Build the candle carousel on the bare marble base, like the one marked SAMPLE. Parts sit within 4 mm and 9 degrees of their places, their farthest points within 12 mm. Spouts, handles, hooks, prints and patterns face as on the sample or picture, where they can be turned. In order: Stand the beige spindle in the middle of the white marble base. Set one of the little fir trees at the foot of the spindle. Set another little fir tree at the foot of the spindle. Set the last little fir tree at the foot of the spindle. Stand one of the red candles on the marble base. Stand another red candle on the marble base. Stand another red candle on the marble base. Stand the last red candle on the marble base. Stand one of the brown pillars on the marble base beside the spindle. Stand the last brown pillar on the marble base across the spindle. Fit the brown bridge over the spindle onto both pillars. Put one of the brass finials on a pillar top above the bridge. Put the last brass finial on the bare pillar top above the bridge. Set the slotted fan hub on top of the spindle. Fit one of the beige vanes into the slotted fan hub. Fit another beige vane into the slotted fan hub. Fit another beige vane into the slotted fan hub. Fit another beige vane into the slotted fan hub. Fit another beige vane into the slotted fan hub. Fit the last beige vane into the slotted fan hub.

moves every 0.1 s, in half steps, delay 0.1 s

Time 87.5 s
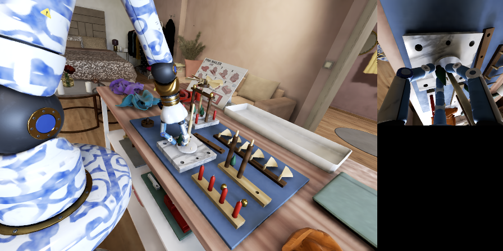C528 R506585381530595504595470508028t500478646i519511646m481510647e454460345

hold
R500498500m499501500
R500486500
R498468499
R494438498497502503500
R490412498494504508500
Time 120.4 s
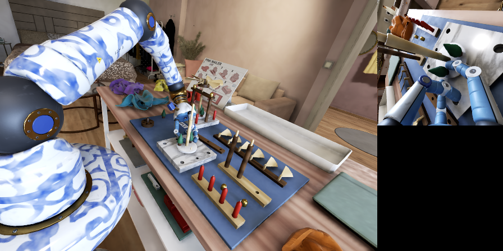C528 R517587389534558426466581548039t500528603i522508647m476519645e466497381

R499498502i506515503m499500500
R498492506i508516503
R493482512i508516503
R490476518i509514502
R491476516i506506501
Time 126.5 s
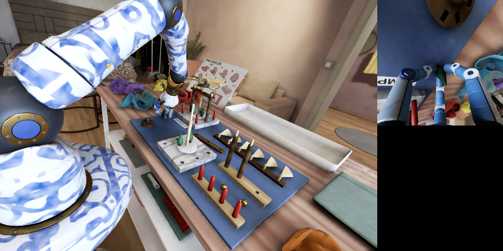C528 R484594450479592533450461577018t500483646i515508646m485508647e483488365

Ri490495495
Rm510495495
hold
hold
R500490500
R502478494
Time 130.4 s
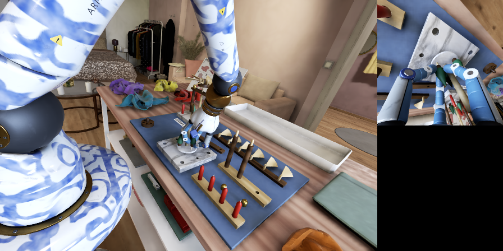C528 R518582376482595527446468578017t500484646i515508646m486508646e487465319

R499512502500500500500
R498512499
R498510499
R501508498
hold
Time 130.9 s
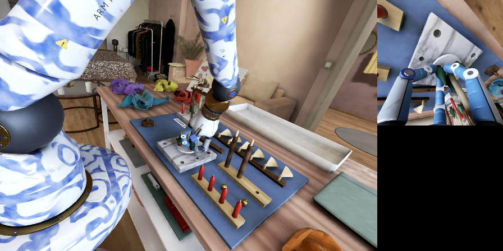C528 R517586376482595526446468578017t500484646i515508646m486508646e489467320

R500502500
hold
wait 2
Rt500504498i496497498m505497498
R500498500t500499500i499500500m501500500
Ri501501500m499500500
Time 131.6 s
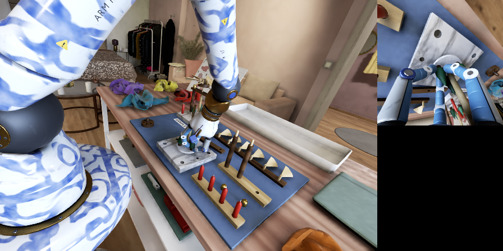C528 R518586376482595526446468578017t500484646i515508646m486508646e490467320

Rt500499500i501501500m499501500
Rt500498500i502501500m498501500
Rt500497500i502501500m498501500
Rt500494500i505503500m495503500
Rm495503500
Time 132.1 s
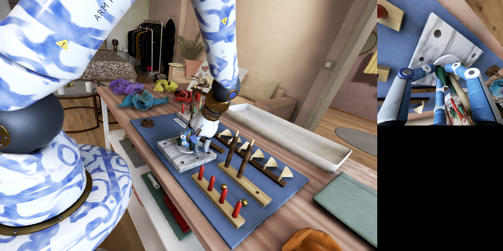C528 R518586376482595526446468578023t500481646i517509646m483509647e490467320

hold
Rt500498500
R500498500t500502500i498499500m502499500
R500488500i497499499m504498499
R501478498500502500500t500506498i493496497m508496497
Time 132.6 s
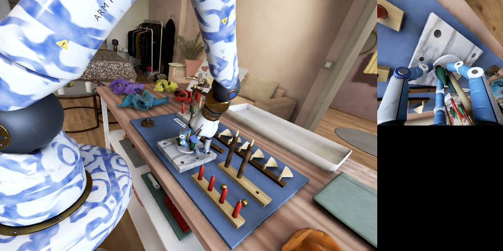C528 R518586376482595526446468578033t500476646i521512646m479512647e490467320

R507472490496508500500t500500501i500501500m500500501
R511470479491516500500t500502499i497499499m503498499
R518468469487526501500t500499501i502501502m498501502
R519470462485534500500t500502499i499499500m502499499
R518474460483536499500t500504499i495497499m505497498
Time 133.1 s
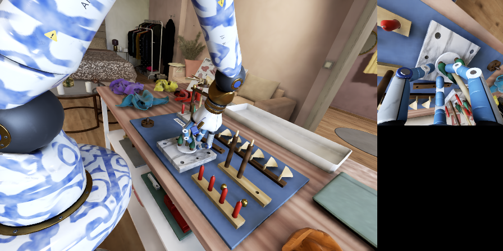C528 R520579371484596523456472585024t500479646i517510645m483510646e484463319

R513478460483536499500t500500501i500500501m499501501
R511480459484536497500
R508484457484536497500
R504486456484536497500t500499500m498501500
R504490456485536495500
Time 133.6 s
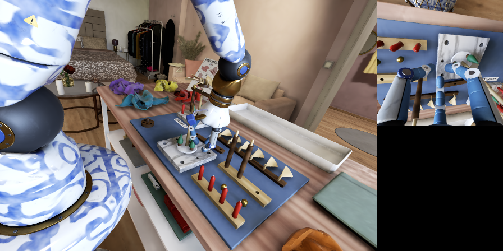C528 R523573360492599513487486598024t500480647i517510647m483510647e475459319

R503496453485536494500
R498504454487536494500
R499516462489532495500
R499524473491526496500
R499524487493518497500
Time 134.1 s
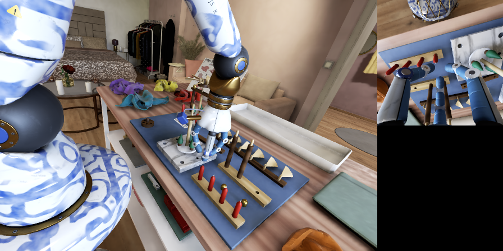C528 R524573348499600503519497598025t500479646i517510647m482511646e470457319

R500518496494510498500
hold
R500502500500502500500
hold
hold
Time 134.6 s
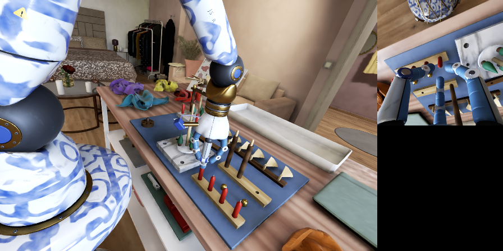C528 R524577346500600500528500596025t500479646i517510647m482511646e471457321

hold
R498510499
R498524499501500498500
R498540499
R500548500
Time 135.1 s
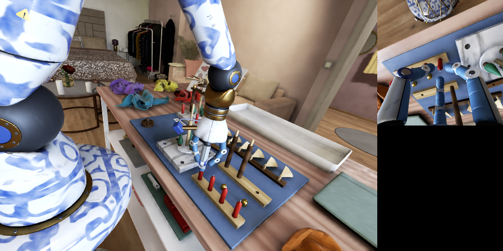C528 R523581346501600500528500596025t500479646i517510647m482511646e473458321

R500536500
R500520500
hold
hold
hold
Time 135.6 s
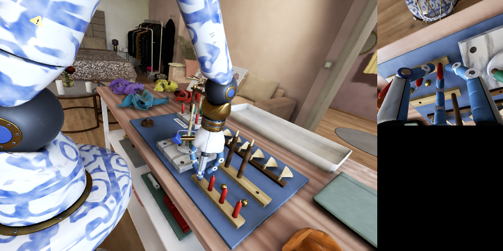C528 R523587346501600500528500596025t500479646i517510647m482511646e478461323

Rt500505500i495497500m504498500
hold
Rm504498500
Rt500505500i495497500m504497500
Rt500505500i495497500m504497500
Ri495497500m504497500
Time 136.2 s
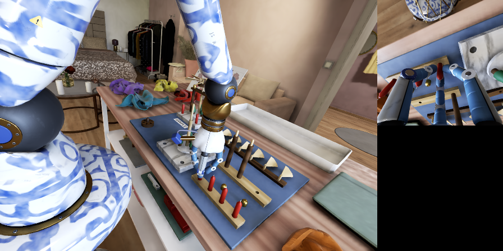C528 R523587346501600500528500596013t500485647i512507647m487508647e478461323

Rm504498500
Rt500505497i492496495m507496496
Rt500511494i486492490m513492491
Rt500515491i480489486m518489487
hold
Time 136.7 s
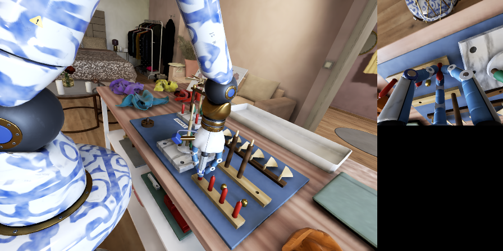C528 R523587346501600500528500596008t500488646i509505646m489506646e478461323

Ri482490488m517490489
Rt500513493
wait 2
R500494500
R500486500
R502466501500502500500
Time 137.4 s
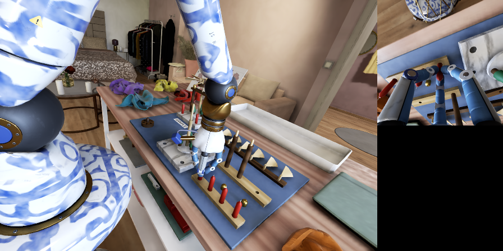C528 R523587346501600500528500596007t500489646i509505646m489506646e477461323

R505444504500504500500
R515422520500506500500
R526412540500510500500
R537424564500512500500
R542444584500514500500
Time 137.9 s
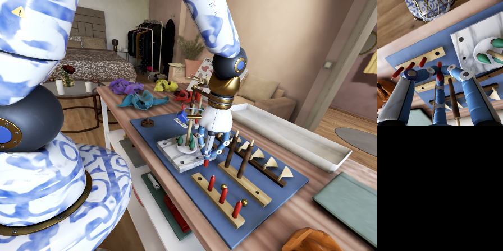C528 R526571350501600500533499594007t500489646i509505646m489506646e470457321

R539468600499514502500
R531486609500514500500
R517502612501514498500
R501514612501514498500
R483526608500514500500
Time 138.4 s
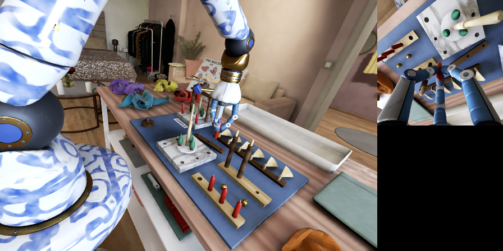C528 R535563376501600499545500589007t500489646i509505646m489506646e478463332

R466534603500514500500
R449540591503514499500
R437544575503512499500
R434548547501510498500
R439546519501508498500
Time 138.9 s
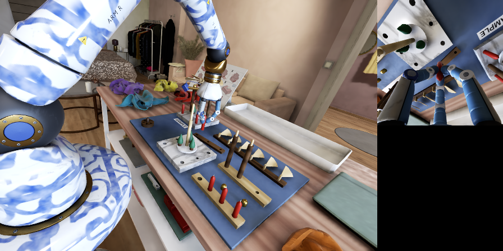C528 R526572402501600499556501583007t500489646i509505646m489506646e480471347

R460534498503506499500
R480522487502504501500
R494510489
hold
R501500498
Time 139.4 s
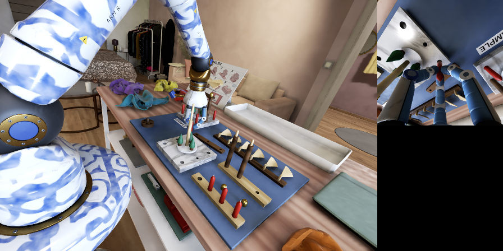C528 R517580403501600499560500580007t500489646i509505646m489506646e477471350

hold
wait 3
R502504501
R502510501
R503514499
R501514498
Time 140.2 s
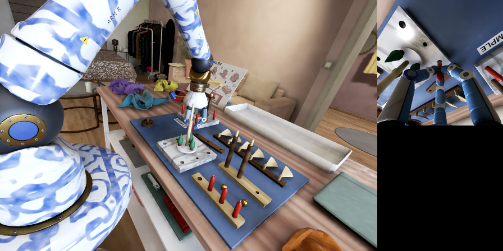C528 R517581403501600499560500580007t500489646i509505646m489506646e478471350

R498512499501500498500
R498514499
R499520497501500498500
R501526498503500499500
R500522500
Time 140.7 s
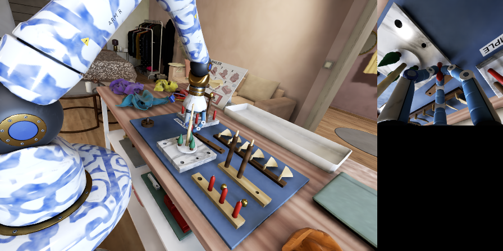C528 R517585403502600500560499580007t500489646i509505646m489506646e478472351

R500512500
R500506500
R500500500
hold
hold
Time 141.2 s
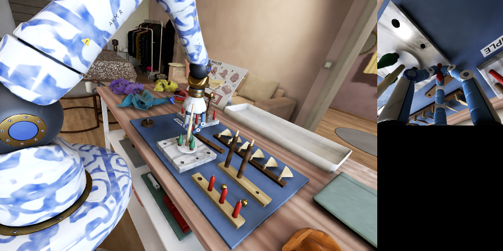C528 R517586403502600501559498580007t500489646i509505646m489506646e478472351

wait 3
R501500498t500507497i491494495m509494495
Rt500499500i499500500m501500500
R500500500i501500500m499500500
R500500500t500499500i501501500m499501500
Rt500498499i501501499m498501499
Rt500498499i502501499
Rt500493500i508505500m494503500
Rt500494501i507504500m495503501
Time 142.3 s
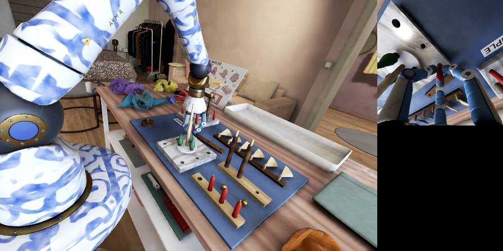C528 R517586403502600501560498580013t500485645i512507646m487508645e478472351

hold
hold
R500488500
R500474500
R501452503
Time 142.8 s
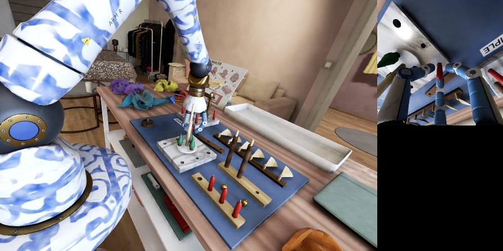C528 R517584403502600501560498580026t500479646i518510646m482510646e478472351

R503430508
R509410510
R517398505
R531400485
R541410461497500501500
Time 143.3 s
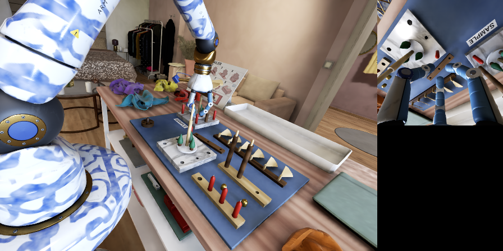C528 R520563404503600501559497580026t500479646i518510646m482510646e474466345

R546440430
R545470411499500502500
R538498397
R531516394
R523528392
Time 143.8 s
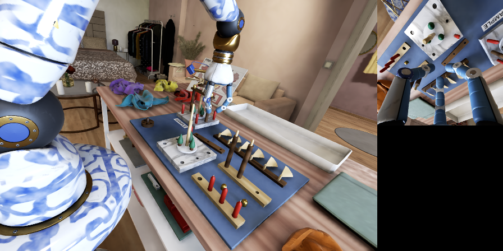C528 R530553382502600501560498580026t500479646i518510646m482510646e472461334

R516536393
R509542395
R502546394
R496550398499500502500
R494554404
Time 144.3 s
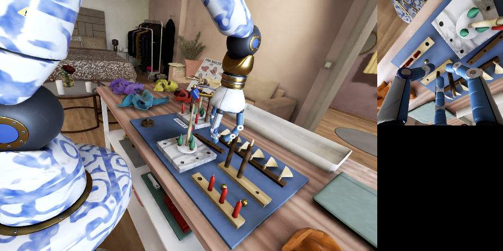C528 R533564354501600501560498580026t500479646i518510646m482510646e470458324

R491552420
R490548439
R493538462
R495526481
R497514492
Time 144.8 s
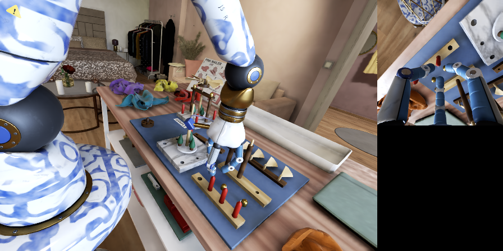C528 R530576337501600501560499580026t500479646i518510646m482510646e472458320

hold
hold
hold
hold
R500510500
R500524500
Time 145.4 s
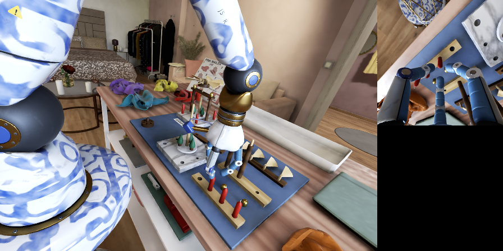C528 R530577337501600500560499580026t500479646i518510646m482510646e473458320

R500538500
R500546500
R500536500
R500520500
R500508500
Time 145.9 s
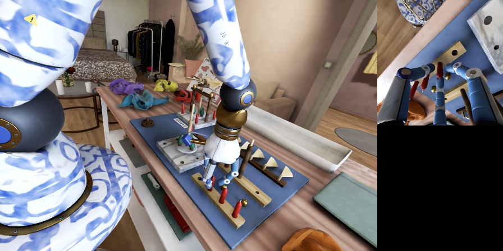C528 R530586336501600500560499580026t500479646i518510646m482510646e479461322

hold
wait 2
Rt500505500i496498500m504498500
hold
Rm504498500
Rt500505500i496498500m504497500
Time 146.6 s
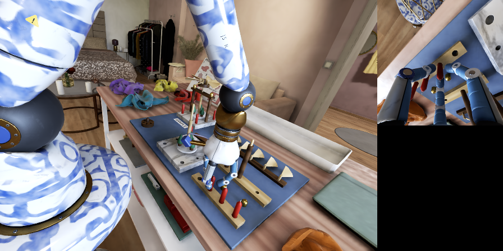C528 R530587337501600500560499580020t500483646i516509646m484509647e480462322

Rt500504500i496498500m504497500
Rt500504500m504497500
Rt500505500i496498500m504498500
Rt500501500i499500500m501500500
Rt500505497i493495496m508496495
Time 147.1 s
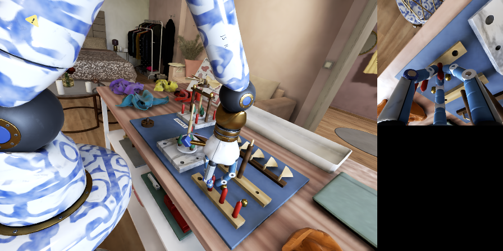C528 R530587336501600500560499580010t500488647i512507647m488506647e480462322

Rt500510494i486491491m515491490
Rt500514492i482489488m519489487
hold
Rm517490489
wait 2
R500492500
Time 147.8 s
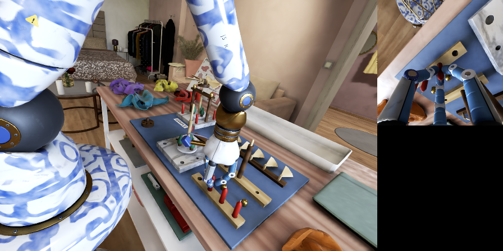C528 R530587337501600500560499580007t500489646i511506646m490505646e480462322

R498482504
R485462513499498502500
R470448528499494502500
R447452551500488500500
R430466570500486500500
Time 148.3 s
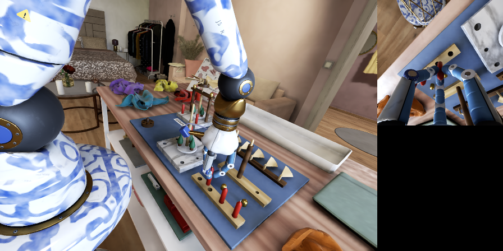C528 R527580340500600500558500581007t500489646i511506646m490505646e474459321

R423478578502484501500
R421486581502482501500
R421490581502482501500
R420494583502482501500
R424500585502482501500
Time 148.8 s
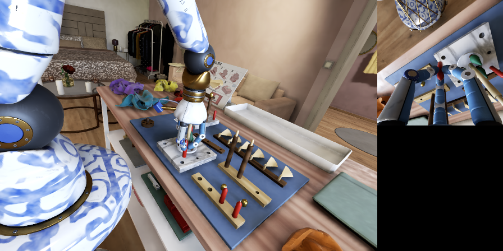C528 R508574360501600501545499589007t500489646i511506646m490505646e461455323

R428504586502482501500
R441516586502484501500
R458526577504486502500
R487528551
R510524522502496501500
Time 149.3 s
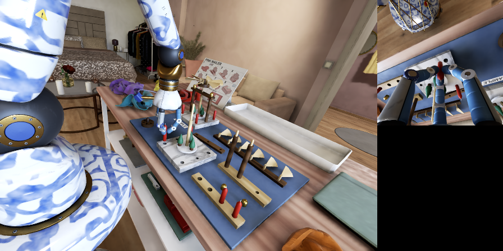C528 R491577383501600502531498595007t500489646i511506646m490505646e461457332

R516514503
R509504500502498501500
hold
hold
hold
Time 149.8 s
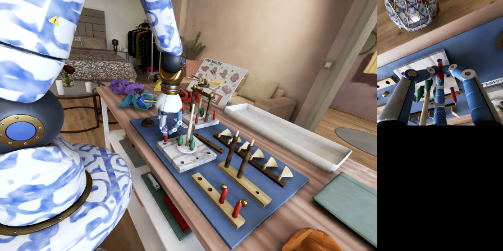C528 R493580386500600503529497596007t500489646i511506646m490505646e465459335

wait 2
R498502499
R497506497
R497508497
R500508500
R500510500
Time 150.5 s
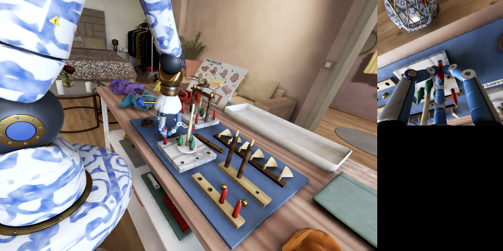C528 R492581385500600503529497596007t500489646i511506646m490505646e465459336

R500512500
R500514500
R502514501499500502500
R502520501
R500524500499500502500
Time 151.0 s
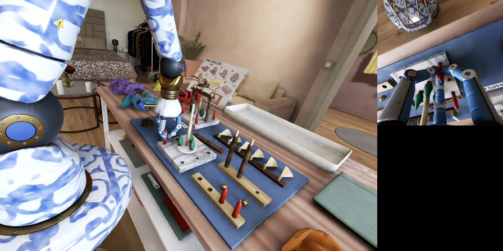C528 R493584385500600503529498596007t500489646i511506645m490505646e466460337

R500520500
R500510500
R500506500m516491490
R500500500
hold
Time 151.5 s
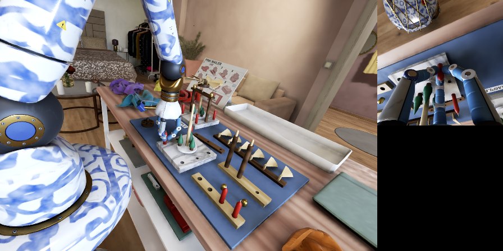C528 R492586385499600502529498596007t500489646i511506645m490505645e468461339

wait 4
R500500500t500507496i491495495m508495495
Rt500499500i499500500m501500500
Ri501500500m499500500
R500500500t500499500i501501500m499501500
Rt500498500i502501500m498501500
Rt500497500i502501500
Rt500492500i506503500m494503500
Ri505503500m495503500
hold
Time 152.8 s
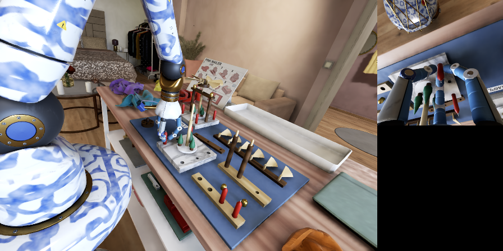C528 R492586385499600502529498596019t500482646i515509646m485508646e468461338

hold
R500484500
R500468496i500500501
R499452471t500500501
R499446443498500499500
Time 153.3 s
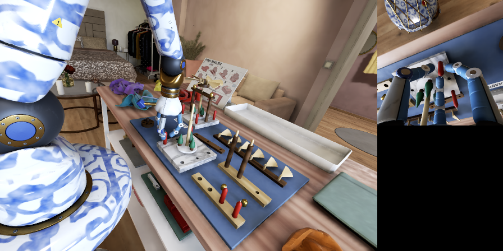C528 R492581384499600503529498596025t500479646i518511646m482510646e466459336

R504456415
R514470397
R528480390
R538486392
R551490398
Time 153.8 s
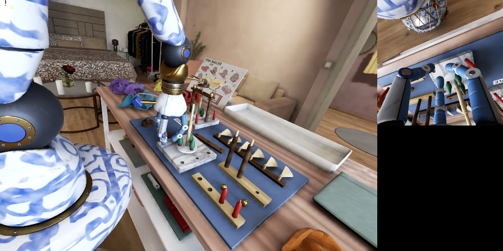C528 R496572360500600503529498596025t500479647i518510647m482510646e454453320

R562494403496500500500
R573496412
R584500421496500498500
R595504432
R600510441
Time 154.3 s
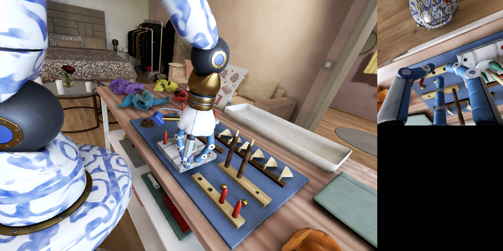C528 R514571336500600501529499596025t500479647i518510647m482510646e456453316

R601516454
R592522468
R567526481
R538526493499500497500
R516516498
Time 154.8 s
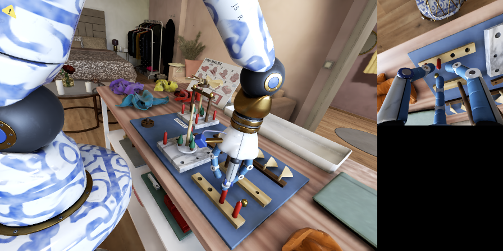C528 R535576327500600500529500596025t500479647i518510647m482510646e475458317

hold
hold
hold
hold
R503510499
R503524499
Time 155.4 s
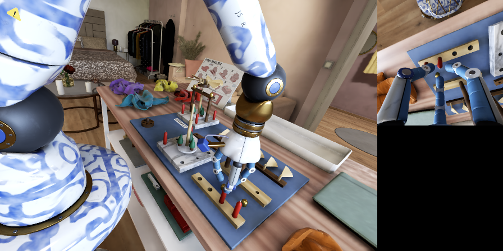C528 R537577327501600500529500596025t500479647i518510647m482510646e477459317

R502538501
R500546500
R500536500
R500520500
hold
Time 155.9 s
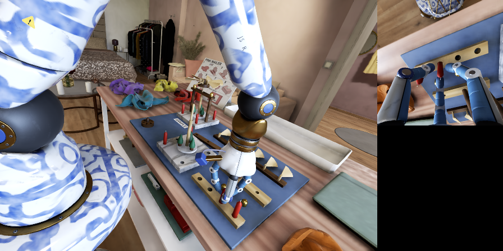C528 R537587327500600500529500596025t500479647i518510647m482510646e483463318

R500502500
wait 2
Rt500504500i497498500m502499501
Rt500506500i495497500m503498501
Rt500506500m504498501
Rt500506500i495497500m505497500
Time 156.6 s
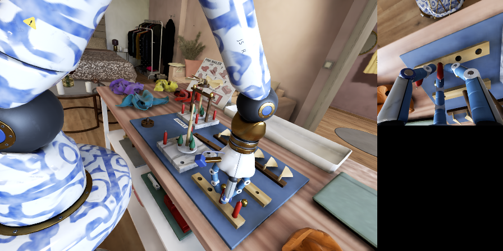C528 R537587327501600500529500596019t500483647i515509647m484509647e484463319

Rt500506500i495497500m506497500
Rt500506499i495497499m506497499
Rm503498499
Rt500506496i492495495m508495495
Rt500511493i485491490m515491490
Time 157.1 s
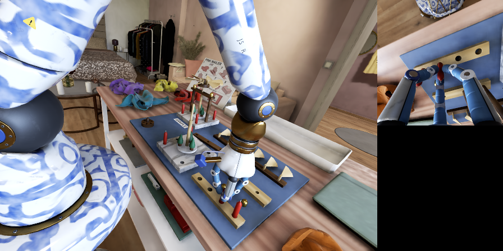C528 R537587327501600500529500596010t500489647i512507648m488507648e484463319

Rt500515491i480488486m520489486
Ri481489487m519490487
Rm519490488
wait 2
R500492500
R499482502
